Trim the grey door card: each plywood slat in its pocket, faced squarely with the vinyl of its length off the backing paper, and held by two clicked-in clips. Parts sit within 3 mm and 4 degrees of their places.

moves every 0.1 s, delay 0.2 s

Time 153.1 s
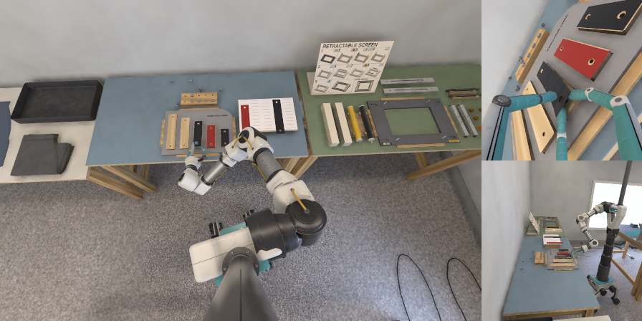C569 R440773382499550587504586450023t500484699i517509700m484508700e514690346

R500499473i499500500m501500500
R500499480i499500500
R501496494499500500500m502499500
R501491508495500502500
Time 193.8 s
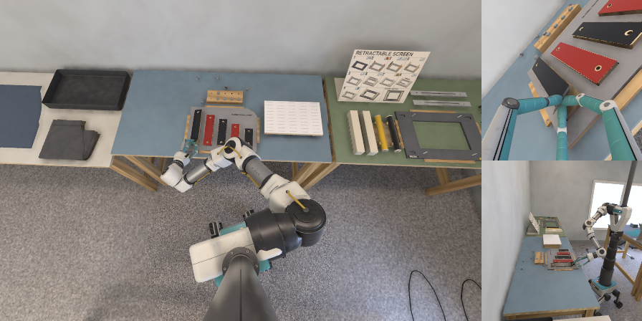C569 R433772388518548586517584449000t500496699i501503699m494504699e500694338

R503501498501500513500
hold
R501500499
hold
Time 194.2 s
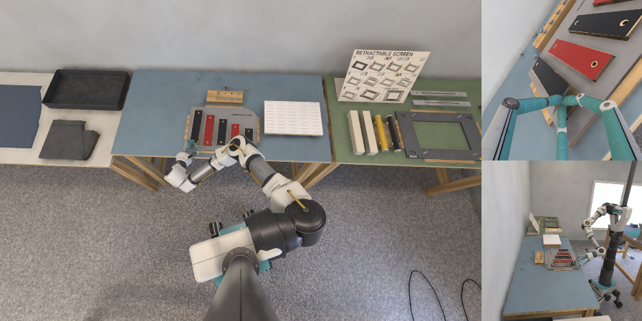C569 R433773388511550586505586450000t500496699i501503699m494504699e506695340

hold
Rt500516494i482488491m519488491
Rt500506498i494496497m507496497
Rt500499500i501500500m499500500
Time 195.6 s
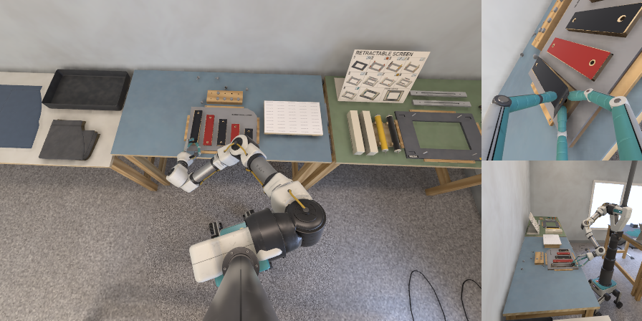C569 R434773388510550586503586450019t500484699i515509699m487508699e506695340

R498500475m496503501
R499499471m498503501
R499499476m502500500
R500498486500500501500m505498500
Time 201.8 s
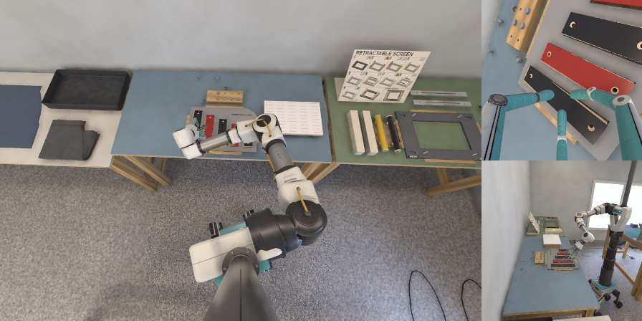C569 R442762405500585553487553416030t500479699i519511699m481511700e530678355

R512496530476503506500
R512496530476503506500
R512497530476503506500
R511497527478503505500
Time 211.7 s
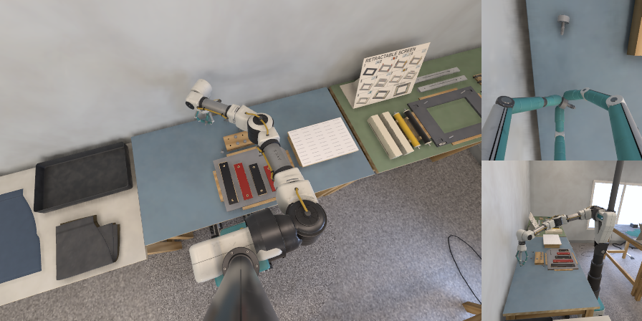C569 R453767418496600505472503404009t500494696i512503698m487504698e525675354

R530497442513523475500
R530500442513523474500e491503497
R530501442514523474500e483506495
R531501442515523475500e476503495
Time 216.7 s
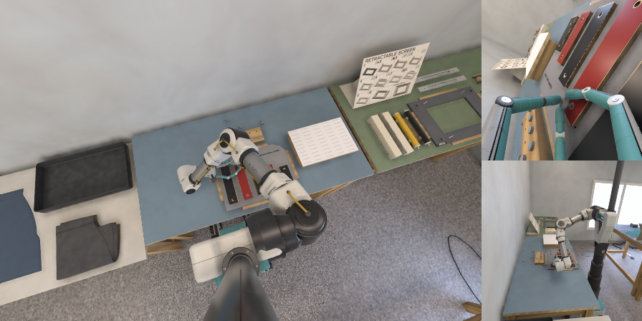C569 R500772351590533527468594492014t500492696i515505699m484506699e496680341

R502484500494500518500t500490503i504504501
R503483501492500526500t500491503i502504501m498503501e546449537
R504485501490500531500t500494502m500502501e558449537
R504488501489500533500e568454533
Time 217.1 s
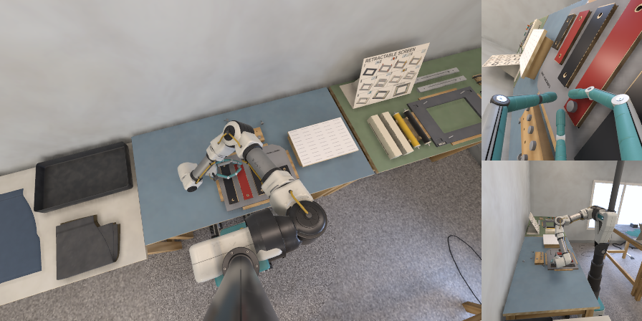C569 R500769351584548526454588487028t500482699i519509699m481509699e505671349

R504490500489500534500i501501500
R504491501488501535500
R504492500488501534500
R504492501490500530500
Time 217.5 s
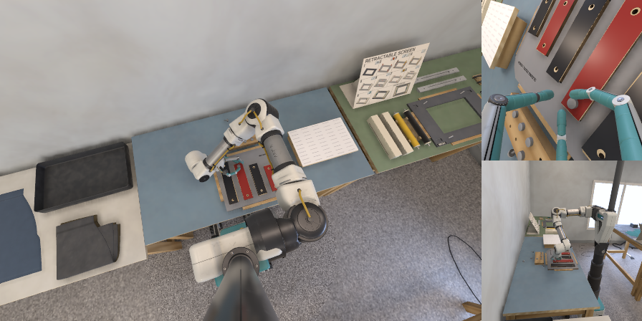C569 R500769351559579518424562478031t500479700i519511699m481511700e529657359

R503494500492500525500
R501495500495500516500
hold
hold
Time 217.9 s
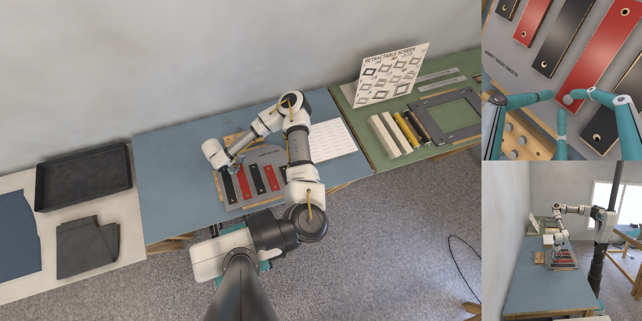C569 R499768351532594509410533473031t500479700i519511699m481511700e552653360

hold
hold
hold
R500501498t500506500i496498500m505497500
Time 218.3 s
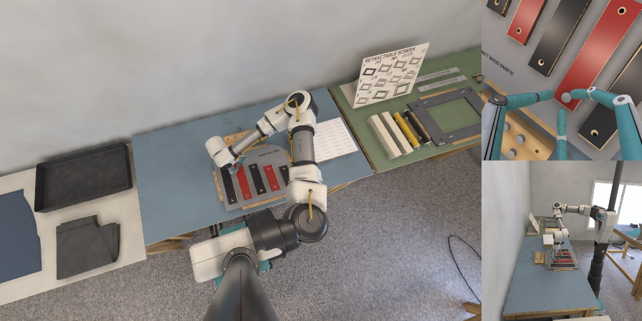C569 R498768351530595509409531473031t500479700i519511699m481511700e554653360

R500503498
R500504498t500506500i496498500m505497500
R500504499t500506500i496498500m505497500
R500504499t500506500i496498500m505497500
R500504499t500506500i496498500m505497500
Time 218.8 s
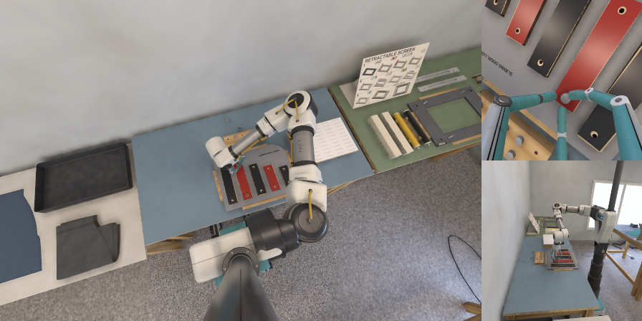C569 R499769351530595508409531473019t500485700i515509699m486508700e554654360

R500504499t500506500i496498500m505497500
R499504499t500506500i496498500m505497500
R499508499t500505500i496497500m505497500
R499512499i496497500m505497499
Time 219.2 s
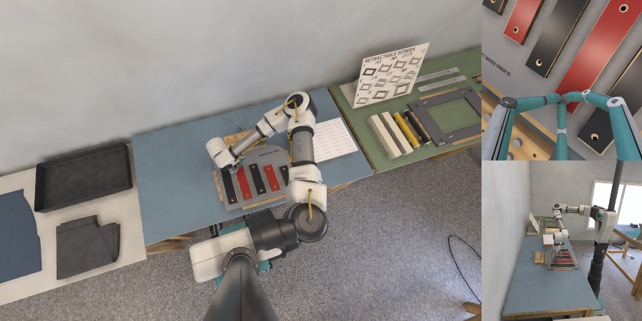C569 R499771351530595508409531473005t500493700i510506699m493504700e554655360

R500516498i496498500m504498500e498509500
R502520498500500500500e499509500
R503519499e501509500
R505518500
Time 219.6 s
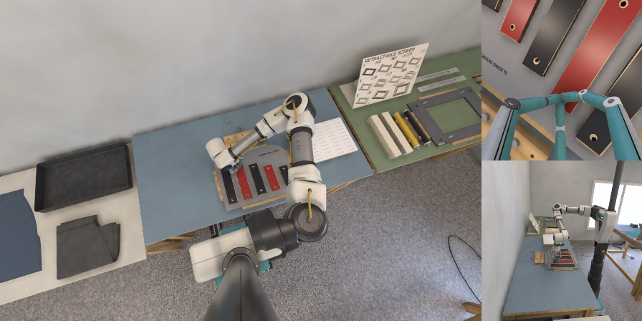C568 R498772352529595509409531473003t500492701i509499698m494497698e553655361

Rt500506498
hold
Rt500506498i496505502m500507502
Ri500507502m501507502
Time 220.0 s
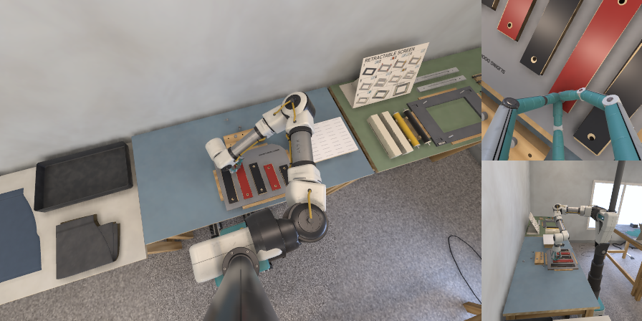C568 R498772353530595510409531473005t500490702i509498697m494496697e553655362

R506513500t500505498i501507502m499506502
R506506500t500498499i505509503m494509503
R505497505499500501500t500490499i508511503m489512503
R503487514499501503500t500488499i510511503m487513503
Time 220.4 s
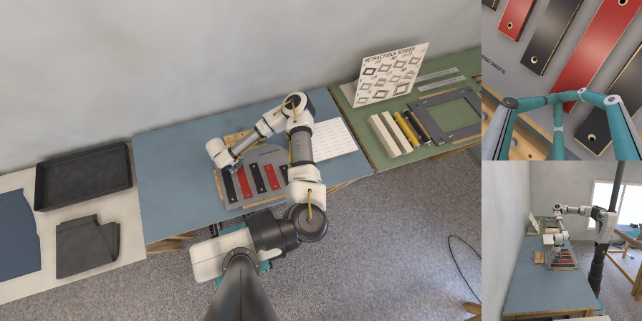C568 R498772352530595509409531473004t500490700i509500696m494498697e554655362

R498483529498501506500i511511503m485513503
R493485545498501508500i508508503m494505501
R490491557498501509500t500499500i502502501m499501500e516494498
R488496565498501510500i499499500e513498498
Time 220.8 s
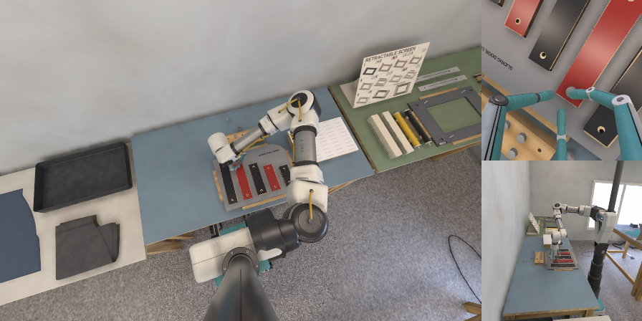C569 R497768362523597506407524473033t500479700i521513700m480511700e559652359

R488497568498502510500e507501499
R488498568498502510500i498498499e504503499
R489498567498501510500
R489499567498501511500
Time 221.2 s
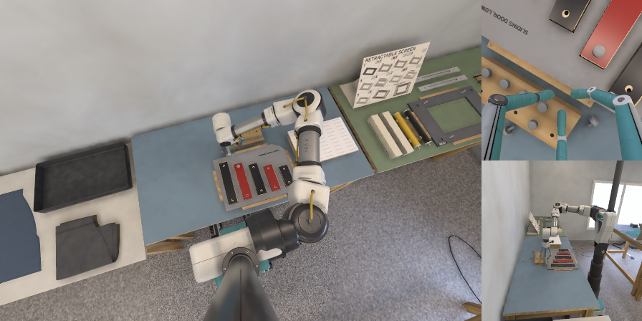C569 R493768381514599503404514474031t500479700i519511700m481511700e561652359

R489499567498501511500
R489498568498502511500
R489498567498502510500e475518502
R489498568498502510500e464521502
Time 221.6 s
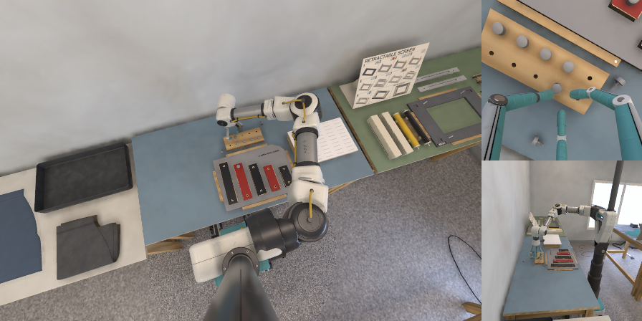C569 R489769403502600500403502475030t500479700i519511699m481511700e558657359

R489502561499501509500e459523500
R491507550499501508500
R494510533500501506500
R497507517
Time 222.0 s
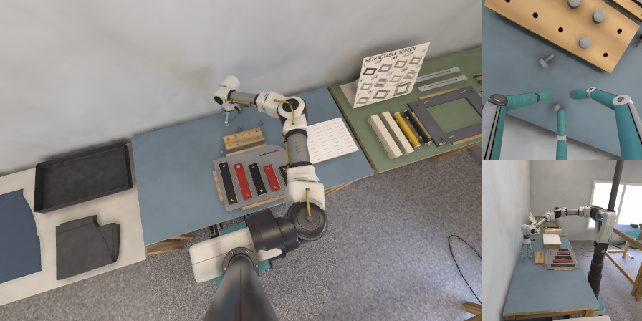C569 R485769424491600497403491477030t500479700i519511699m481511700e545663359

R499503506
hold
hold
hold
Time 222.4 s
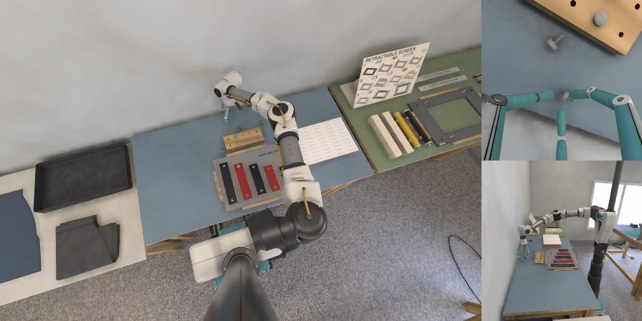C569 R484771429488599497403488478030t500479700i519511699m481511700e541667358

R500505498500503500500
R500511497500506500500
R499515497500506500500
R499515497501505500500
R498513498
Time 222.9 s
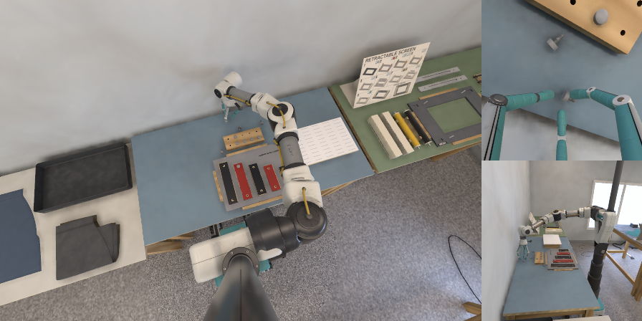C569 R484773429488599497402488481030t500479700i519511699m481511700e540669358

R498511497500502500500
R499507497500501500500
hold
hold
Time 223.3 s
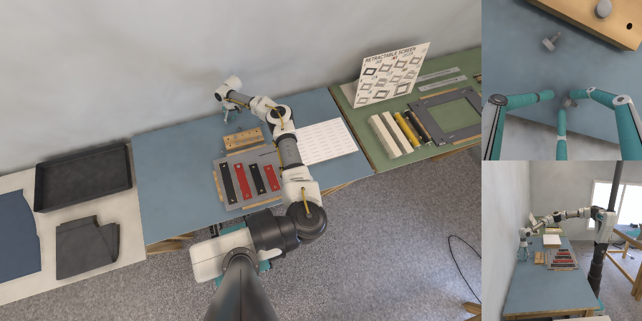C569 R484778429488599498402488485030t500479700i519511699m481511700e538672357

Rt500502500i498499500m503499500
Rt500504500i493496500m507496500
R499500498t500504500i496498500m504498500
Rt500504500i496498500m504497500
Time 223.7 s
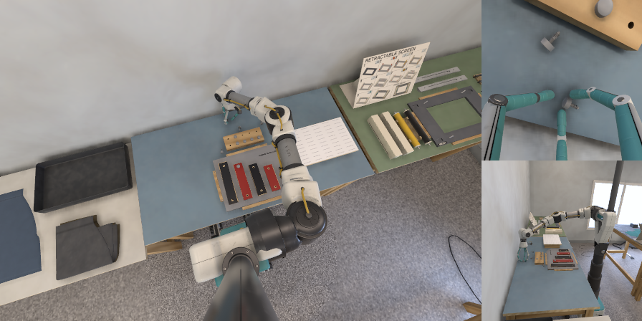C569 R484778429488599498402488485028t500480699i518510699m482510700e539672358

Rt500504500i500501500m501500500
Rt500504501
Rt500501500i497499499m504499499
Rt500504498i490494497m510495496
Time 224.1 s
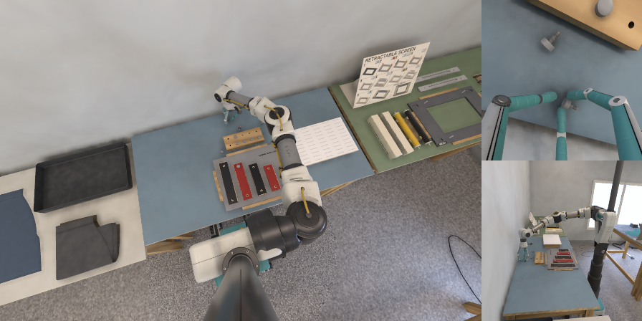C569 R484779429488599498402488485019t500486699i515508700m485508700e538672357

Rt500510495i483490493m517490493
Rt500513495i479488491m521488491
Rm521491492
hold
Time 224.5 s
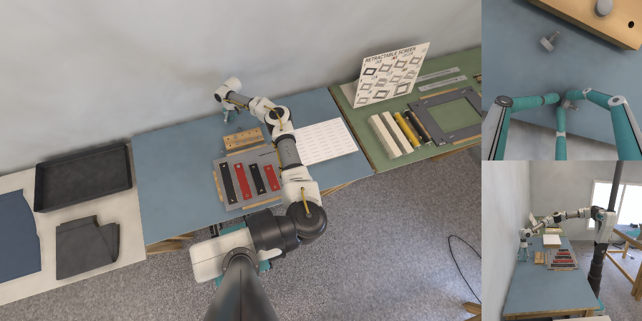C569 R484779429488599498402488485010t500493696i513503698m487503698e538672357

R500497498t500505498i479493492
R501493498
R501487498m521494492
R502482499
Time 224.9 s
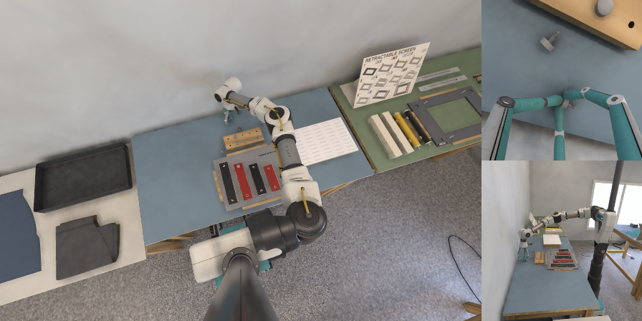C569 R484779429488599498402488485008t500495696i513503698m487502698e539672357

R501482498i479494492e504489502
R502486498
hold
R500496498
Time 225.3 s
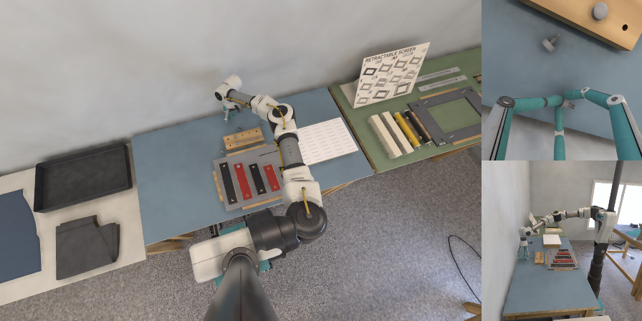C569 R484774429488599498402488485008t500495696i513503698m487502698e542668358

hold
hold
hold
hold
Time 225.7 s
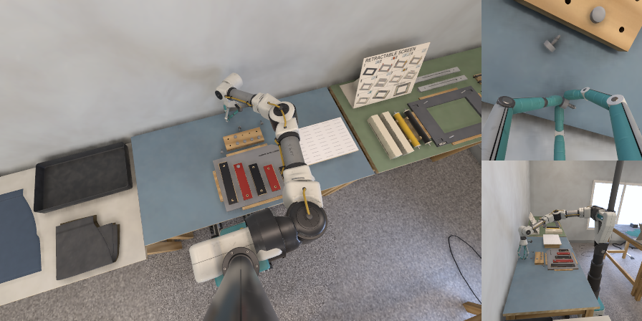C569 R484773429488599498402488485008t500495696i513503698m487502698e542667358

Rm522495492
hold
Ri479495492
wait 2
R501485494500500498500
R502474488500501494500
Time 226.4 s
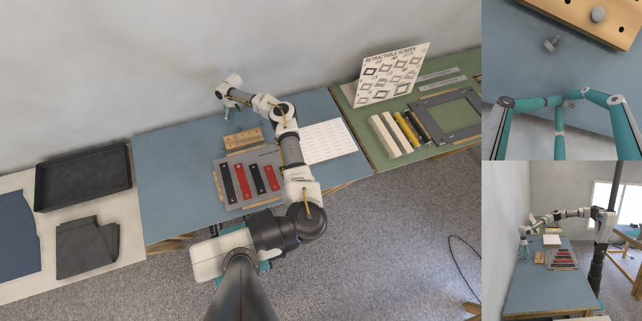C569 R484773429488599498402488485008t500495695i513503698m487503698e542667358

R507470473499502486500
R513477456499504478500e502470503
R517487444499505473500i478495493
R520494439499505470500
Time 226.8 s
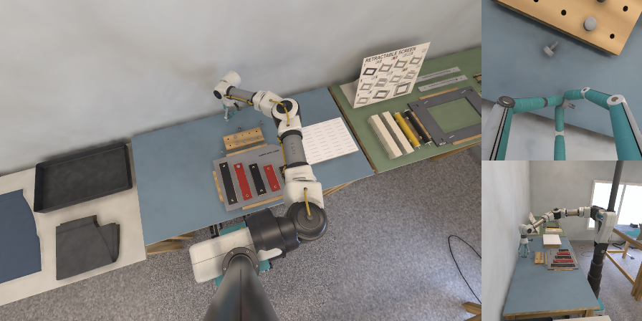C569 R486766424497600497401497487008t500495695i513503698m487503698e545660359

R521498436499505470500t500504499
R522500436499505469500i478495492e474492499
R522501436499505469500
R521501437499505469500m523495492
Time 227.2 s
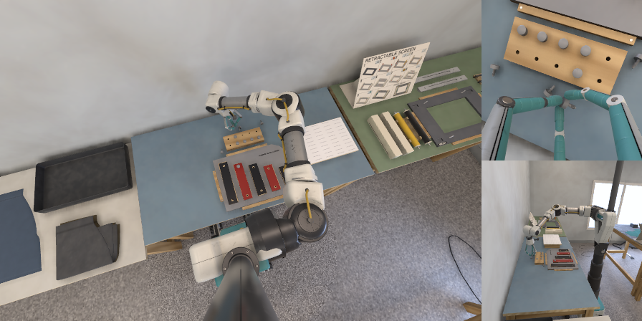C569 R496764401533594495406533493008t500495696i513503699m487503698e541654360

R521502436500504469500
R522503436501504469500e463514494
R523503436502503469500e461515492
R523503436502503469500
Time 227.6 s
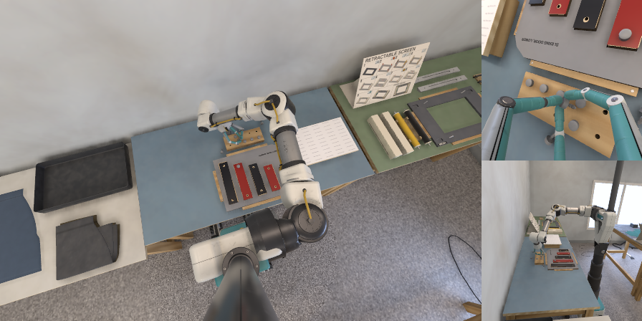C569 R504764383560580493420560497008t500495696i513504699m487503698e531655359

R523503436502503469500i477495492m523496492
R522504438502503470500i477495491
R519509447502503473500
R515514459502502477500m523496491
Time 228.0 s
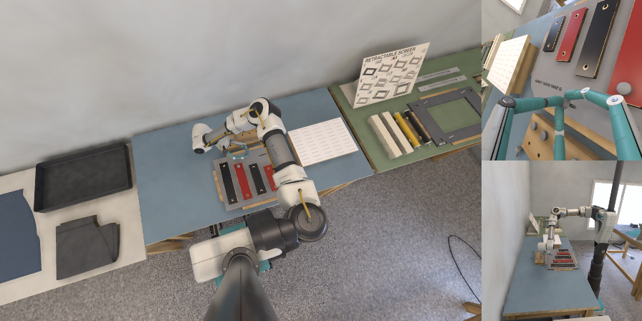C569 R514764362583555492445584501007t500496696i513504699m488503698e519663356

R508512474501502485500
Rt500502499
R501501495m523497492
hold
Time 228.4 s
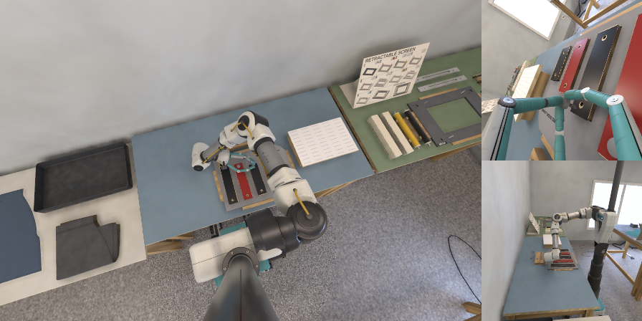C569 R520767349594533491467594503007t500496696i513504698m488503698e512673351

hold
hold
hold
hold
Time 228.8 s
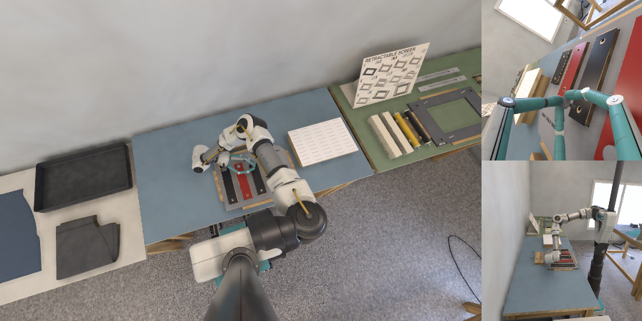C569 R520767349594533490468595503007t500496695i513503698m488503698e512674351

hold
R499500500
Ri477496491
Rt500501499m524498491
R500499498t500501500
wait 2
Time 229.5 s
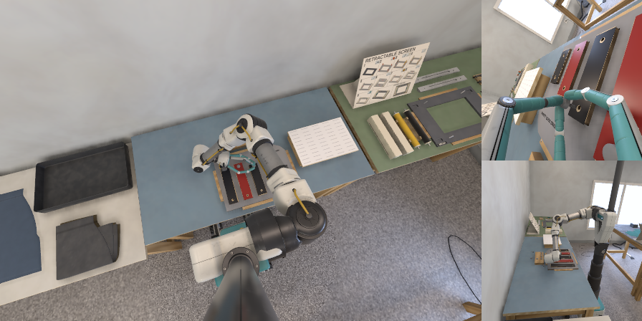C569 R520767349594533490468595503008t500496695i513504698m488503698e512674351

R500501498501500500500
R501504498e496502498
R502505498e496503498
R502504498501500500500e498503499
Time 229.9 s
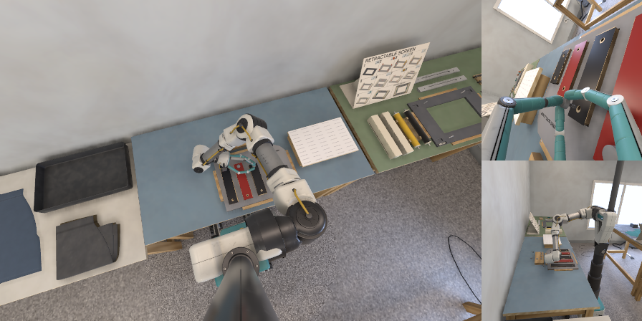C569 R520768349594533490468595504008t500496696i513504698m488503698e512674351

R503503499
R503502500
R502503500
R500503499
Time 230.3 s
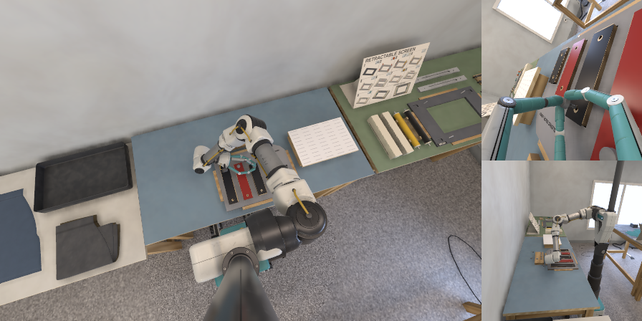C569 R521769349594533491468594505008t500496696i513504698m488503698e512674351

R499504498
R499504498t500501500
hold
hold
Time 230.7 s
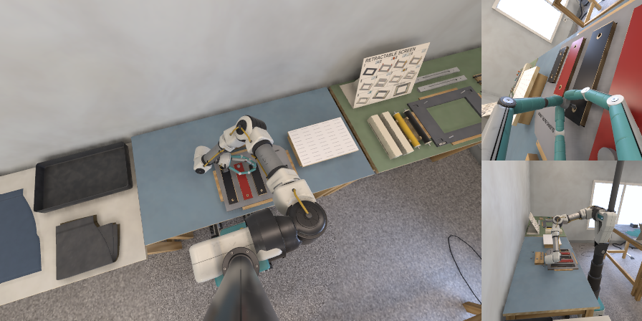C569 R521771349594533491468594504008t500496696i513504698m488503698e511676351

R499499499
hold
Ri476497491
hold
